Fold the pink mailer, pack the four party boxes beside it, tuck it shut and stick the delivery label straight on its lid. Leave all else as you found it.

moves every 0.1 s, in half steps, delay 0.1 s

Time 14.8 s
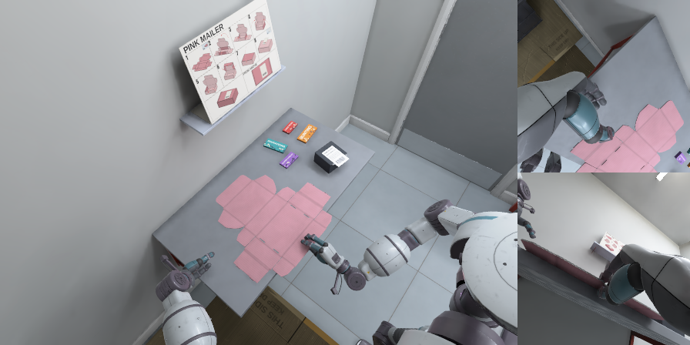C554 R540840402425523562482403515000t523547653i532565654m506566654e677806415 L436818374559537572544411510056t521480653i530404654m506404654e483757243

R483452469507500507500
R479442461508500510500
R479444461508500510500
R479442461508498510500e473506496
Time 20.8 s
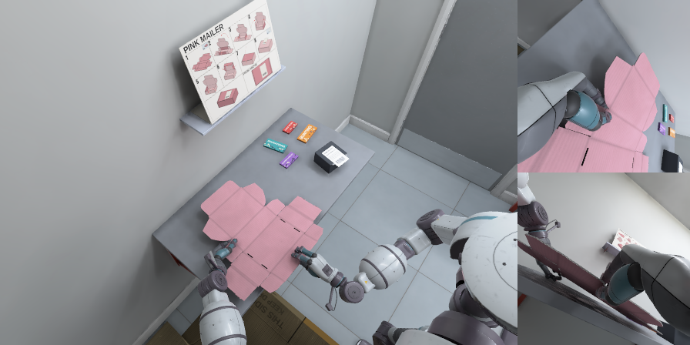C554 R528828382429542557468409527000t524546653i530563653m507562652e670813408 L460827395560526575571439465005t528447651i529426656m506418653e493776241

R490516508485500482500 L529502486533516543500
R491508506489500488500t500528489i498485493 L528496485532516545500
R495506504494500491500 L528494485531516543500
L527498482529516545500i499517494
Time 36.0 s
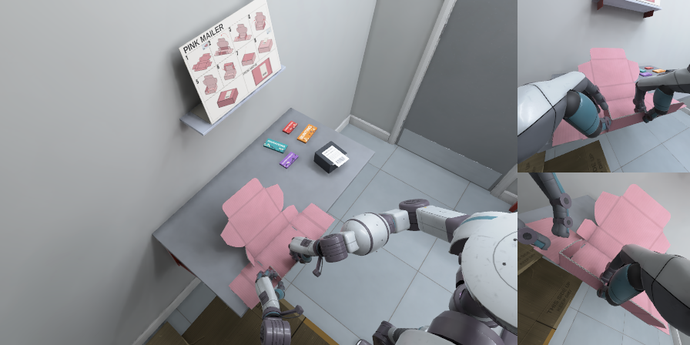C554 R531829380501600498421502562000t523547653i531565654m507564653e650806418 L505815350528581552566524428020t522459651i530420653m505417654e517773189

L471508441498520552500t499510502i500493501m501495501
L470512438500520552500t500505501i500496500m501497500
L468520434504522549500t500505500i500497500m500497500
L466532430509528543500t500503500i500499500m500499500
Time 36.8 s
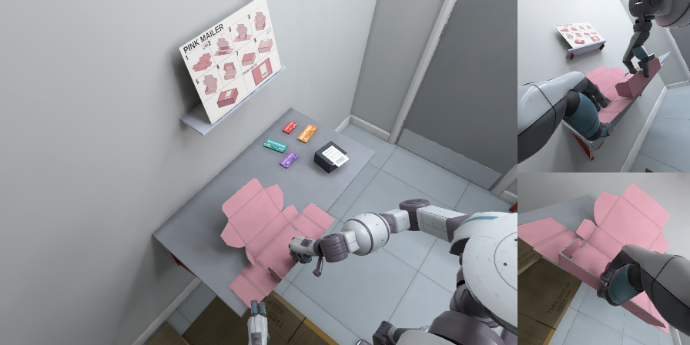C554 R532829380501600498421502562000t523547653i531565654m507564653e650806418 L490827322498578563506563422039t521472653i530412655m506412655e520749172

L466572440530546499500e492568539
L473568447526540498500
L485540472514524498500
L495512494
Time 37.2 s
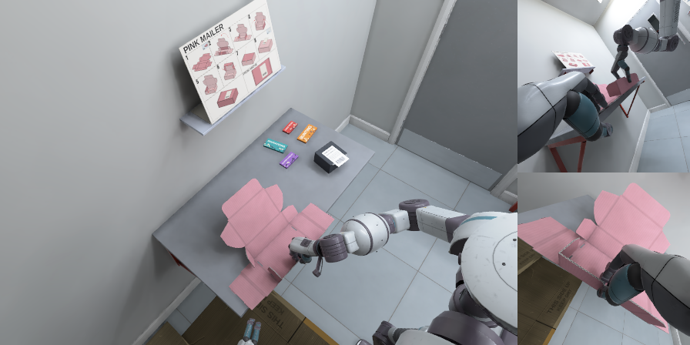C554 R531829380501600498421502562000t523547653i531565654m507564653e649806418 L485840310518564575484577438040t521472653i530412655m506412655e518760179

hold
hold
hold
L499500502
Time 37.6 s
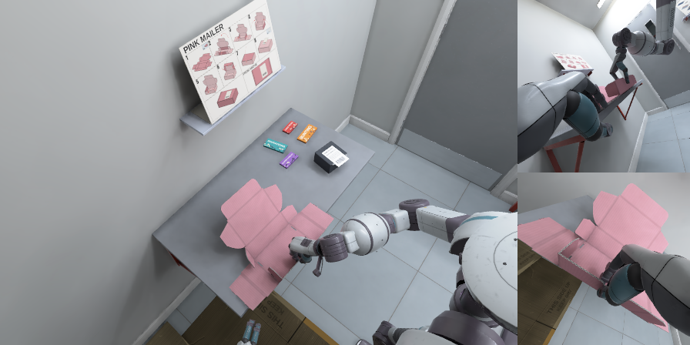C554 R531829380501600498421502562000t523547653i531565654m507565653e649806418 L485840310520564574483577438040t521472653i530412655m506412655e518762181

hold
hold
L489542519512508496500
L480578539522516493500
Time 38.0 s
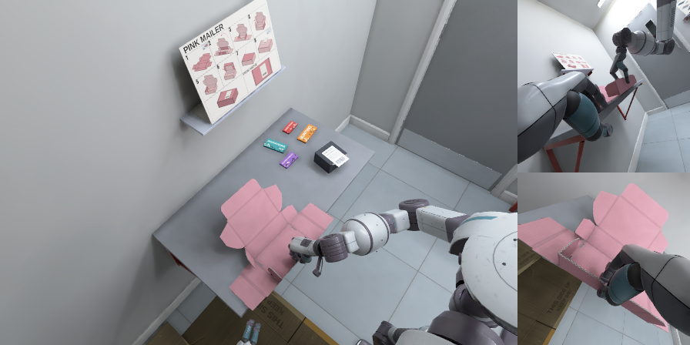C554 R531829380501600498421502562000t523547653i531565654m507565653e649806418 L484840310520564574483577438040t521472653i530412655m506412655e517762181

L489574558523514492500
L497540567519506494500
L508506562512498496500
L513478548508496499500
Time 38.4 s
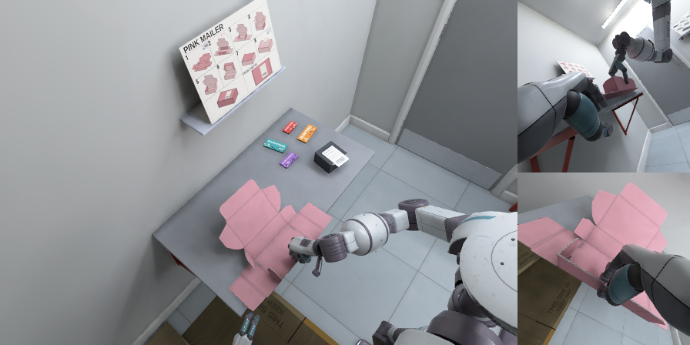C554 R531829380501600498421502562000t523547653i531565654m507565653e649806418 L483853323530549582483587454040t521472653i530412655m506412655e518785199

L509454529m500499500
L505442513
L503436507
L507434507501500498500t500502500i500498500m500497500
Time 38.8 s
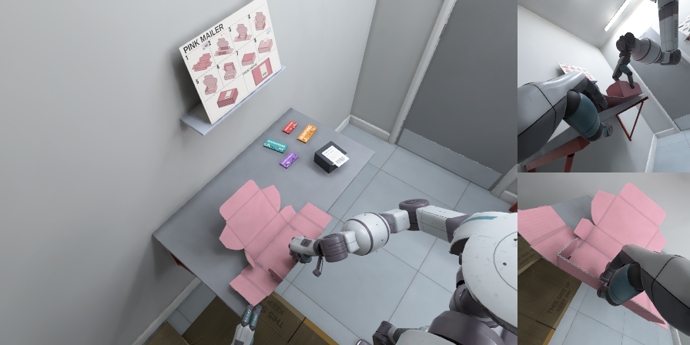C554 R531829380501600498421502562000t522547652i531565654m507565653e649806418 L485844329529547583484588456040t521472653i530412655m506412654e518784199

Rt501530486i498482492m500495498 L513434516
L516436526500504500500m500496500
L511440540495514504500t500502500i500498500m500495500
L503446551489524505500
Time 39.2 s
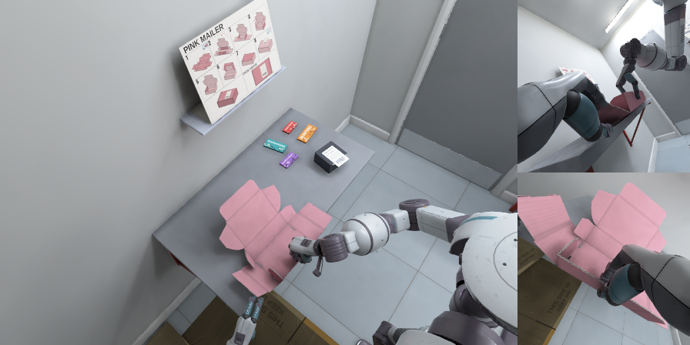C554 R531829380501600498421502562000t522547652i530565654m507565653e649806418 L488829333531548582483588455044t521474653i530410655m506410654e516778194

L496454561487530505500t500504500i500497500m500494500
L493464566485530507500t500502500i500499500m500496500
L493472566487528508500t500505500i500496500m500494500
L495480567490524508500t500502500i500498500m499497500
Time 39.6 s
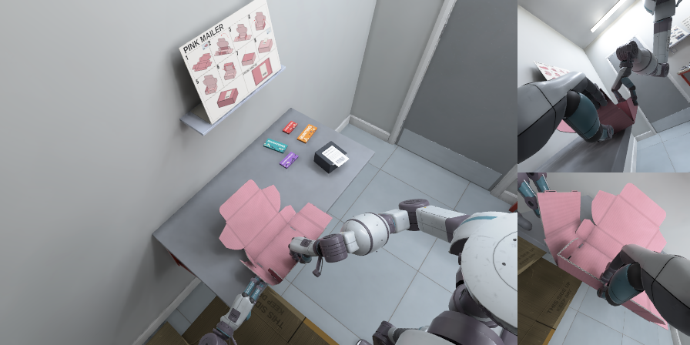C554 R531829380501600498421502562000t522547652i530565654m507565653e649806418 L488820346544557570470582452051t521477653i530407655m506405654e506774205

L496484568490520508500t500505500i500495500m499494500
L495486563490518508500
L497490539494512505500
Lm500498501
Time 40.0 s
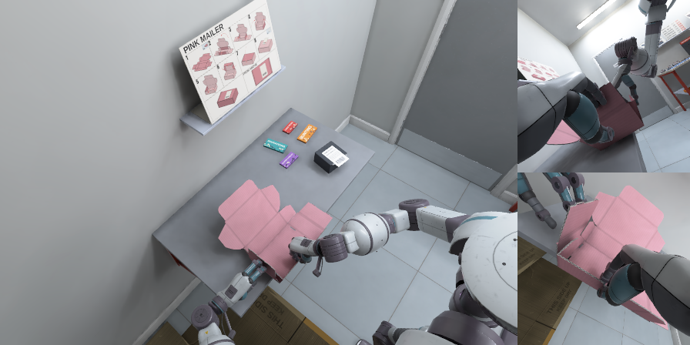C554 R531829380501600498421502562000t522547652i530565654m507565653e649806418 L487817359550563559458577452060t521482653i530402655m505399654e497774222

hold
Lm501500501
Lm501501500
Lm501501500
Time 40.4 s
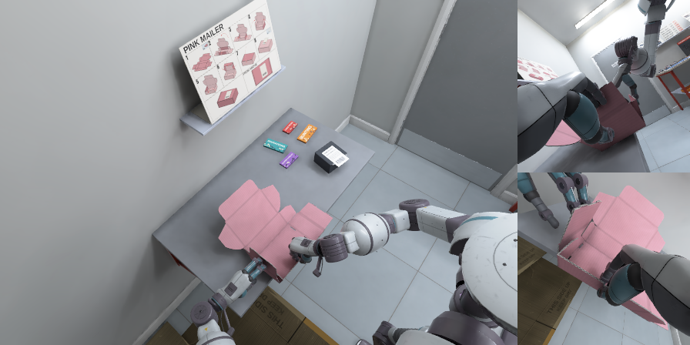C554 R531829380501600498421502562000t522547652i530565654m507565653e649806418 L487817359550564558458577452062t521482653i530402655m506399655e496774224

L502502501m500502500
hold
hold
Lm500501500
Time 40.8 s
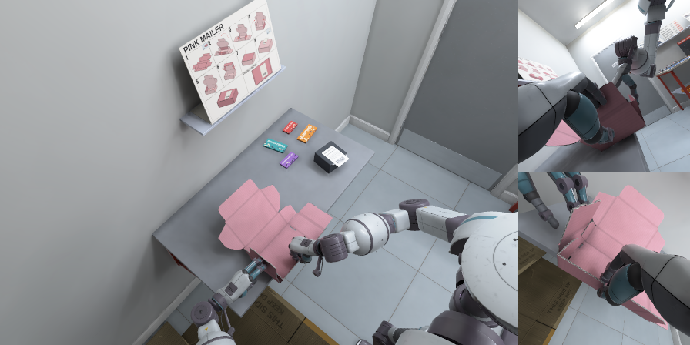C554 R531829380501600498421502562000t522547652i530565654m507565653e649806418 L487817359550564558458577452061t521482653i530402655m506401655e496774224

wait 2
B503500500
B511500500
B523500500
B536500499
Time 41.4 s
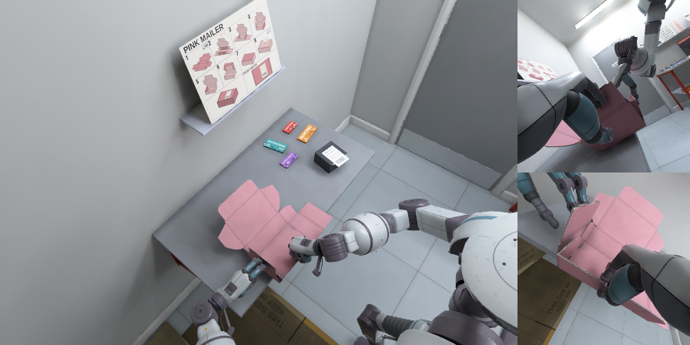C554 R531829380501600498421502562000t522547652i530565654m507565653e648806419 L487816360550564558457577452060t521482653i530402655m506402655e495774225

B547500499
B555500499
B560500499
Li499499500 B563499499
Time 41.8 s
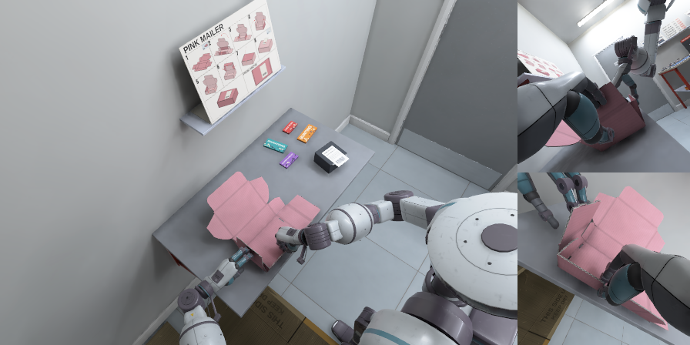C554 R516829393501600498422502562000t522547652i530565654m507565653e634806431 L472817372550564558457577452060t521482653i530402655m506402655e480774237

B564499500
B563500500
Li500498500 B558500499
B551500499
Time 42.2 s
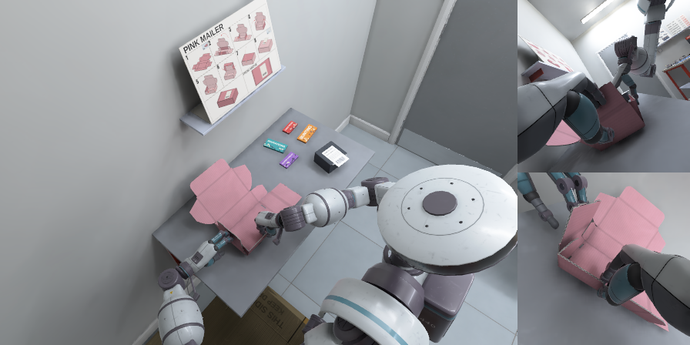C554 R494829411501600498422502562000t522547652i530565654m507565653e612806448 L450817390551564558457577452060t521482653i529402655m506402655e459774255

B542500499
B532500499
Li501499500 B520500500
B508500500
